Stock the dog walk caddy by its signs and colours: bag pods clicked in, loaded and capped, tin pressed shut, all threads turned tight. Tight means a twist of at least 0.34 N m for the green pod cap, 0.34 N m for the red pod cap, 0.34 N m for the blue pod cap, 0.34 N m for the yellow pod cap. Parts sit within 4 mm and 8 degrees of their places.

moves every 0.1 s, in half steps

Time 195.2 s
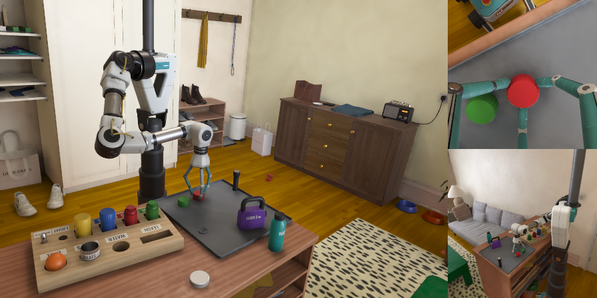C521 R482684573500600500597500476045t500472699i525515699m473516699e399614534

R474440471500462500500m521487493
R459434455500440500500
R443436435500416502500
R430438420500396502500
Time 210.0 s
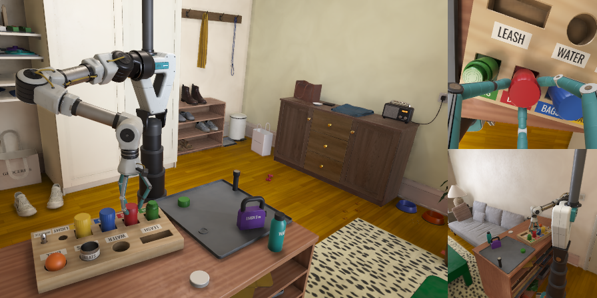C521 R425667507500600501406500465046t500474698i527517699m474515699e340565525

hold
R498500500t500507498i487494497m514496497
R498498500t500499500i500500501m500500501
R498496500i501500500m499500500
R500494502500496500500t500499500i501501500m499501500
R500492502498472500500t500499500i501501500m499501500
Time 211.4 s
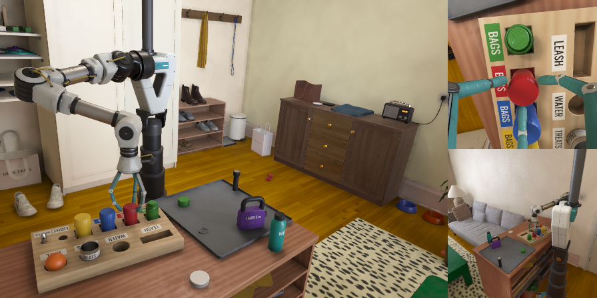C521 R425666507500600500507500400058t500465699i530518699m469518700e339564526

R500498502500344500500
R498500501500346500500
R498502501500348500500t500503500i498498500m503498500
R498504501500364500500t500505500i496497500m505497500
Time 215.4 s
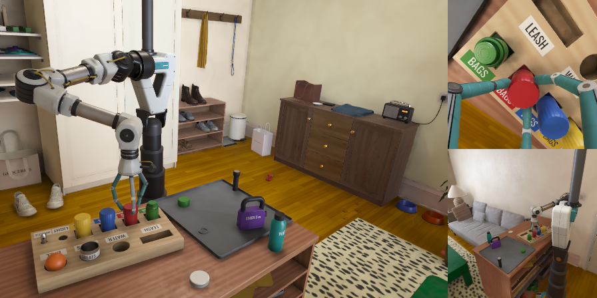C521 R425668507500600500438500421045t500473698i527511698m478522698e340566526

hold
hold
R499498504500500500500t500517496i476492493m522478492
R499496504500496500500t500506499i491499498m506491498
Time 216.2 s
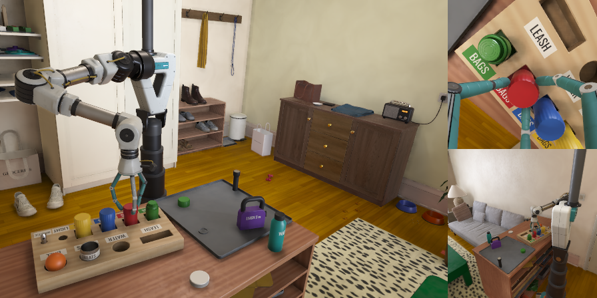C521 R425667507500600500446500416050t500470699i527515699m474522699e340565526

R499484504t500497500i502501500m497501500
R501472504i502501500m498501500
R504462507498494500500m499500500
R511456515498484500500t500497500i502501500m498499500
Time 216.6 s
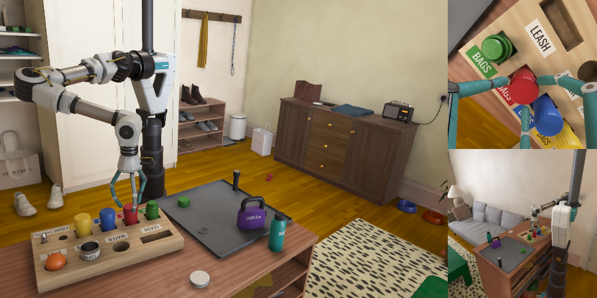C521 R425664507501600500446500416055t500467699i529516699m472522699e339564526

R524458530500464500500t500495500i504503500m495499500
R537466546500444502500t500495500m495499500
R549476563500424502500t500497501i503502501m497499501
R557484573500412500500
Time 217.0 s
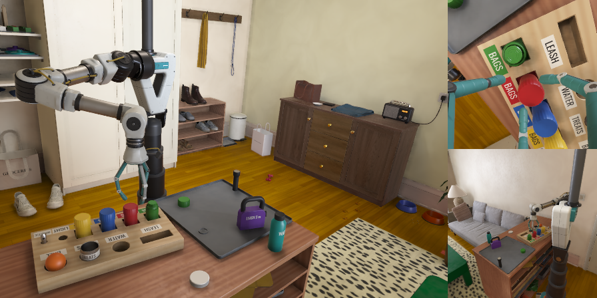C521 R430658513500600500470500404064t500462699i533519699m467521699e341565525

R562490578500404500500m499499500
R563494581500400500500
R565498583500400500500
R565500583500400500500t500499500e561540484
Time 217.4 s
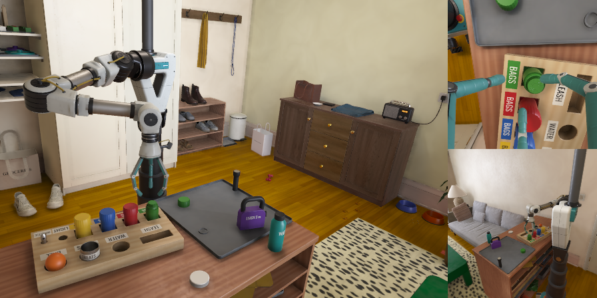C521 R440658525500600500524500403065t500461700i534520700m466520700e349573522

R565502583500400500500
R565504583500398500500
R565506583500398500500
R565510581500398500500
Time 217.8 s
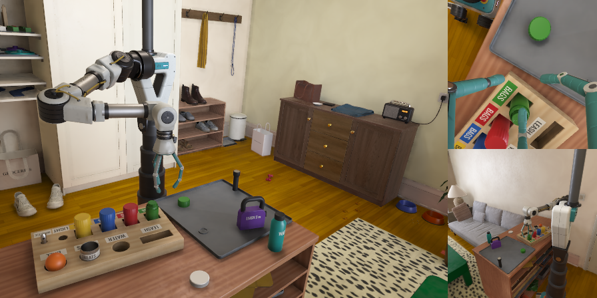C521 R449658537500600500568500426066t500461699i534520700m466520700e362580520

R565520583500400500500
R563528581500400500500
R562544578500404500500
R557558573500410500500e574544509
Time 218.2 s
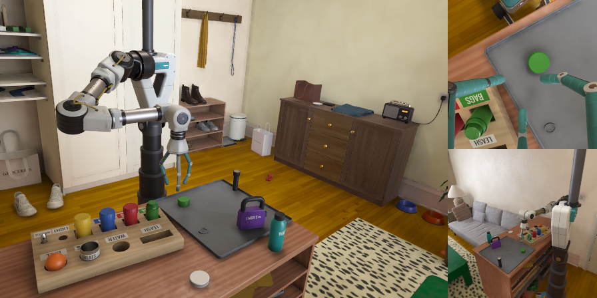C521 R461663551500600500598500481066t500461699i534520700m466520699e376589520

R545572560500428500500
R531578542500450498500
R517568524500472498500
R507550514
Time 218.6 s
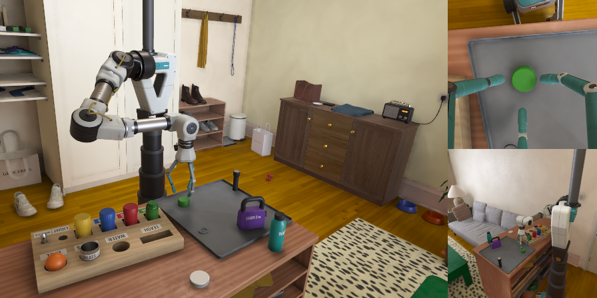C521 R468675559500600500599500514066t500461699i534520700m466520699e384596522

R501528506
R499514504498498500500
R500504502
hold
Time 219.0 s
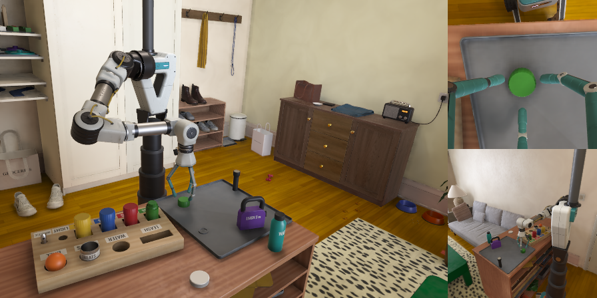C521 R468679559500600500599500517066t500461699i534520700m466520699e385597523

hold
R500504502
R497512503
R495524505
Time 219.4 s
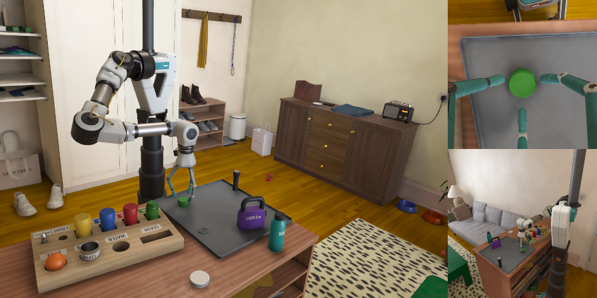C521 R468680559500600500599500517066t500461699i534520700m466520699e385598523

R495532505
R497530503
R499524504t500503500i497498500m502498500
R501516502t500505500i495497500m504497500
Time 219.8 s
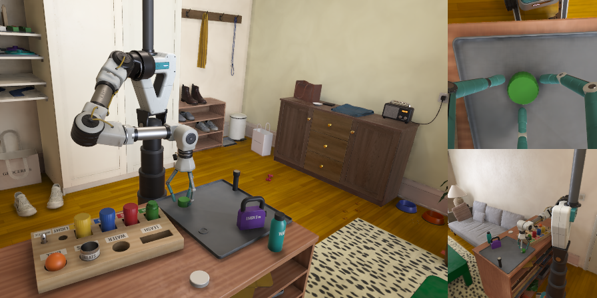C521 R467685559500600500599500517064t500461700i533519700m466519700e384600524

Rt500505500m504498500
R499504504t500505500i495497500m505498500
Rt500505500i495497500m505498500
Rt500505500i495497500m504497500
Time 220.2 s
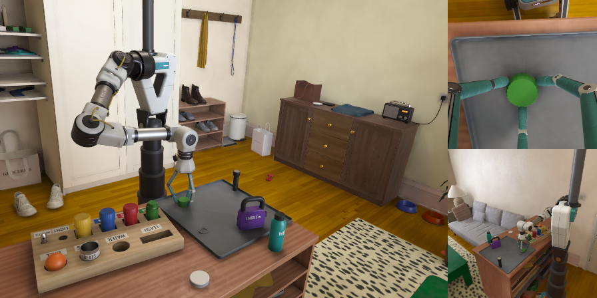C521 R467686559500600500599500517050t500468700i527516700m472516700e384600524

Rt500501500i499500500m504497500
Rt500503499i496498499m503498499
R500498502t500509498i488492497m511494497
R500492502t500516496i480488494m519490494
R500482502t500518495i478487492m521488493
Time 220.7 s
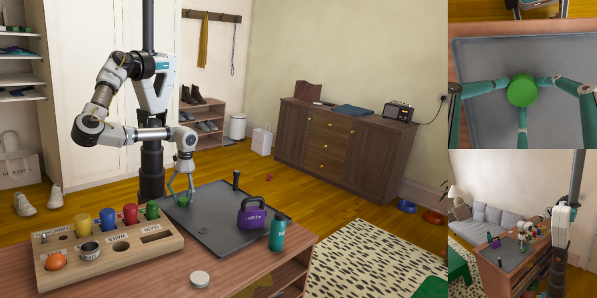C521 R467686559500600500599500517046t500471699i525515700m475515699e384600524

R497466497500492500500
R492452490500476500500t500516496i478486493
R485442476500452500500i479486493
R478440464500428500500
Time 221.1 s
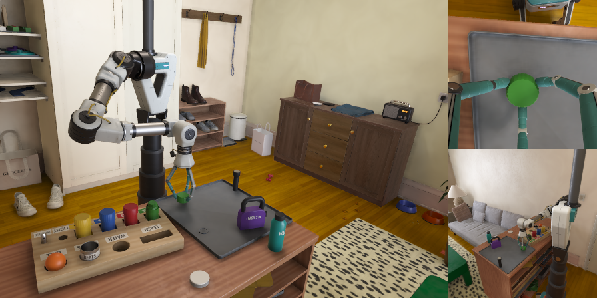C521 R466679557500600500595500532045t500471699i525515699m475515699e383596522

R471444456500412500500
R468450451500404500500
R467456449500402500500e453438483
R467458449500400502500e452438485
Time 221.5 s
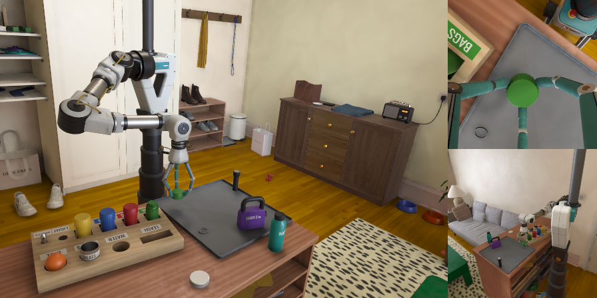C521 R461671549500600500566500575045t500471699i525515699m475515699e376587519

R468462451500400502500e456442488
R470466454500404502500
R473470459500416500500
R479476466500432500500
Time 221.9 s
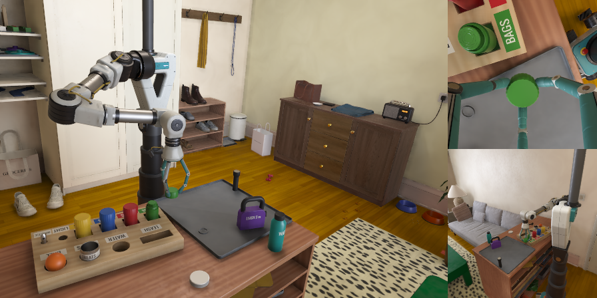C521 R456666541500600500520500598045t500471699i525515699m475515699e370579517

R481482475500446500500
R485484478498452500500
R483482476498448500500
R479478468500434500500
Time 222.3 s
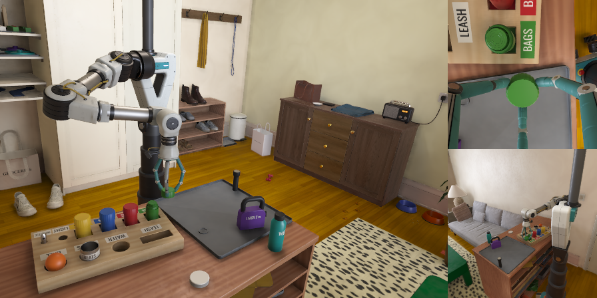C521 R453663537500600500491500600045t500471699i525515699m475515699e366575517

R474474461500420500500
R470472454500410500500
R468472451500402500500
R467474449498400500500
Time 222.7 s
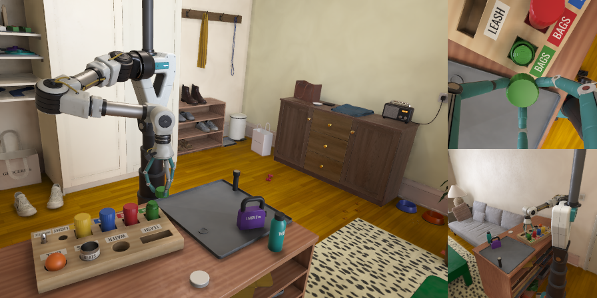C521 R448659529500600500444500583045t500471699i525515699m475515699e360571518

R469476450498400500500
R468480451498402500500
R471486456500410500500
R476496463500424502500
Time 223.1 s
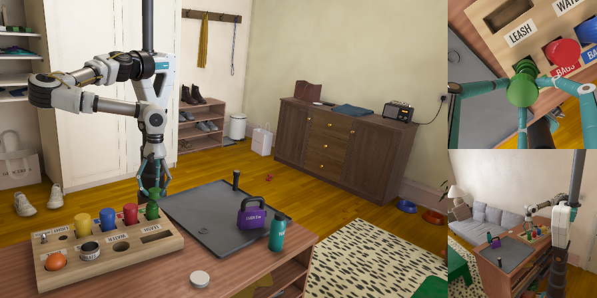C521 R443657521500600500410500543045t500471699i525515699m475515699e354567519

R483508476500444502500
R489518487500466500500
R493520494
hold
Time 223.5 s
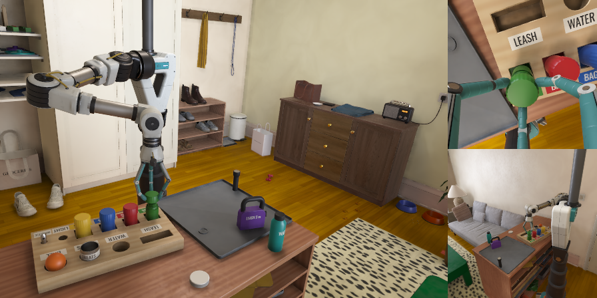C521 R441660518500600501403500525045t500471699i525515699m475515699e352567520

R500504502t500515496m522488493
R501498504498500500500
hold
hold
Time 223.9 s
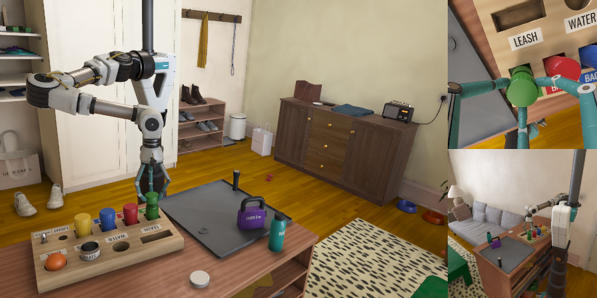C521 R442660518500600500403500525045t500471699i525515699m475515699e352567520

R500498502
R501502502
R501508502
R501510502
R501512504
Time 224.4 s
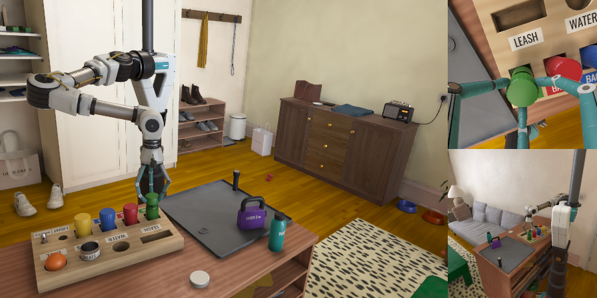C521 R442661518500600500403500525045t500471699i525515699m475515699e352568520

R499512504
R499512504
R500512502e502494499
R501512502e502496499
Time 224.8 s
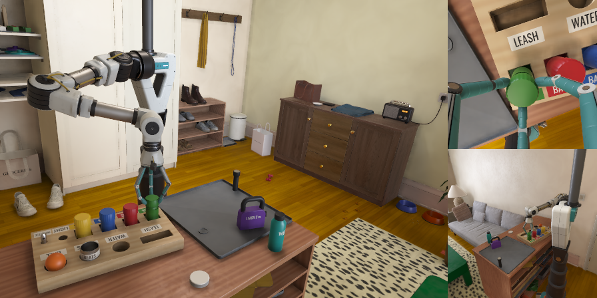C521 R442663518500600500403500525045t500471699i525515699m475515699e353568520

R501512502
R499512504
R499512504
R499510504
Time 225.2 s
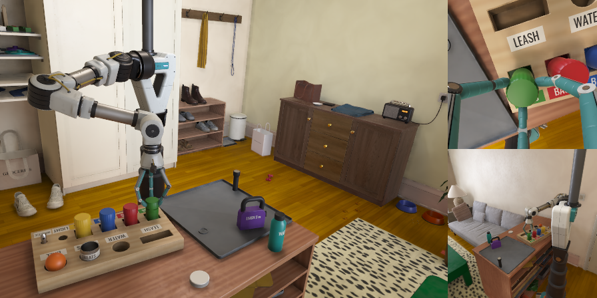C521 R442666518500600500403500525045t500471699i525515699m475515699e353568520

R500498502
R500496502
hold
hold
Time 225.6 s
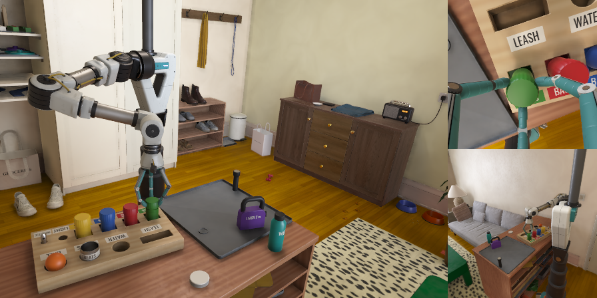C521 R442666518500600500403500525045t500471699i525515699m475515699e353568520

hold
hold
R499502504500528500500
R499504504500558500500t500516496i477486492m522487493
R499506504502596500500
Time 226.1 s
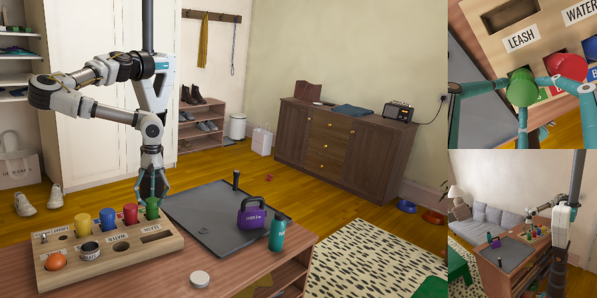C521 R442666518500600500409500542045t500471699i525514699m475516699e353568520

R499504504502622500500
R499504504502638500500
R499504504500646502500
R499504504500650502500t500517496i476487492m521485493
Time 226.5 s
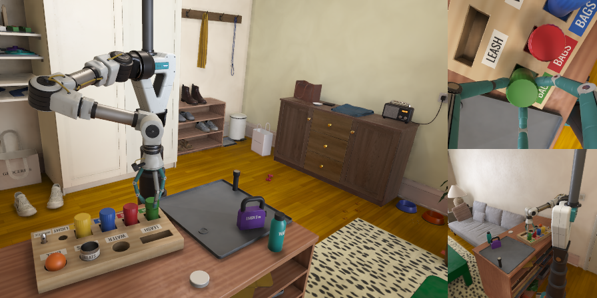C521 R442666518500600500462500592045t500471699i526514699m475516699e353569520

R499504504500650502500e500502500
R499504504500650500500
R499504504500650500500
R499504504500650500500
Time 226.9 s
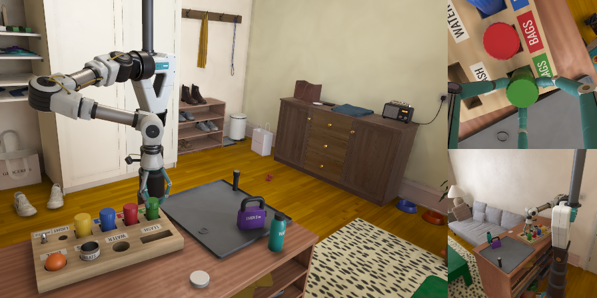C521 R442666518500600500542500591045t500471699i525514699m475515699e353570520

R501504504500650500500
R501504504500650500500
R501504504500650500500
R501504504500650500500e498502501
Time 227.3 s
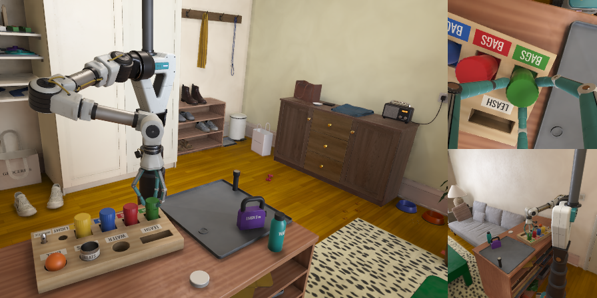C521 R442666518500600500592500540045t500471699i525514699m475515699e353571520

R501504504500650500500
R501504504500650500500
R501504504500650500500
R501504504500650500500
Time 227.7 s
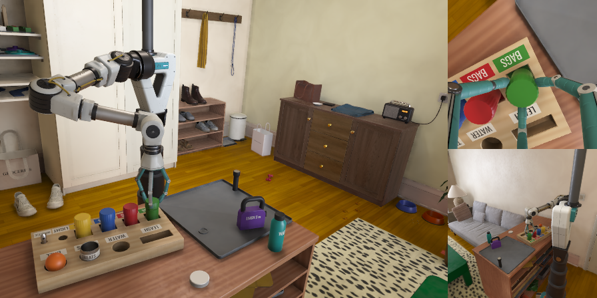C521 R442666518500600500587500450045t500471699i525514699m474514699e353572520

R501504504500650500500e498504501
R499504504500652500500
R499504504500652500500m523487492
R499504504500650500500
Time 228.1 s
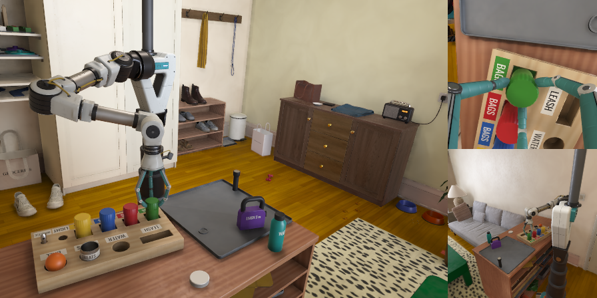C521 R442666518500600500531500405045t500471699i524515699m474515699e353572520

R499504504500650500500
R501504504500650500500e498502501
R499504504500648500500
R501504504500632500500
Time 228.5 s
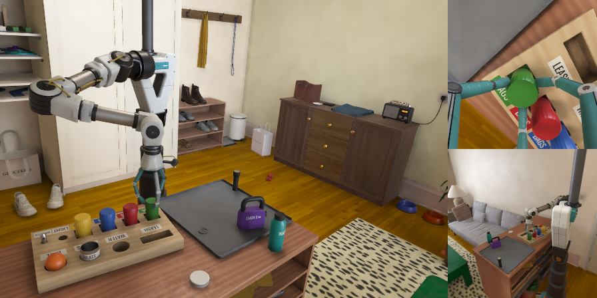C521 R442667518500600500443500418045t500471699i525515699m475515699e353573521

R499504504500610500500
R501504504500572500500
hold
hold
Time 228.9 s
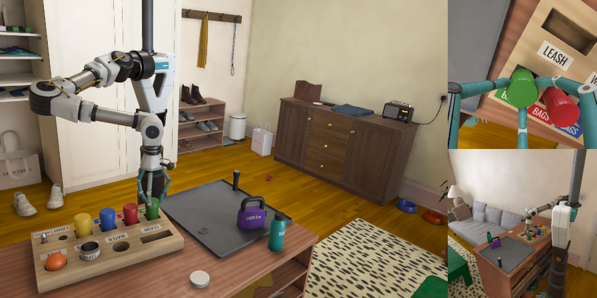C521 R442667518500600500416500446045t500471699i525515699m475515699e353574521

hold
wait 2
R501500504t500508498i488492497m512493497
R499498504t500499500i500500501m500500501
R499496504i501500500m499500500
